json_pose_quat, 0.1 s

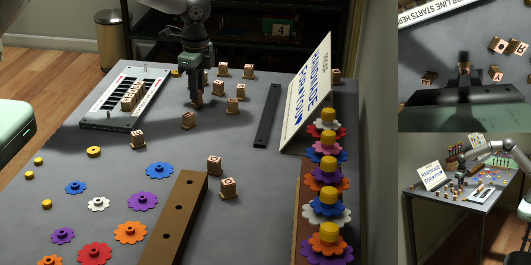R 615 198 42, 0 0 -100, 19 98 0, 23. Base. Camera 925 -948 668, -22 82 -53, 97 24 -3
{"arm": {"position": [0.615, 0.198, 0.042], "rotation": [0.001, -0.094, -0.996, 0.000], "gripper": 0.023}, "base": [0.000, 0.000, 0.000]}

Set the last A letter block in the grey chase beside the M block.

{"arm": {"position": [0.609, 0.199, 0.067], "rotation": [0.001, -0.116, -0.993, 0.000], "gripper": 0.000}}
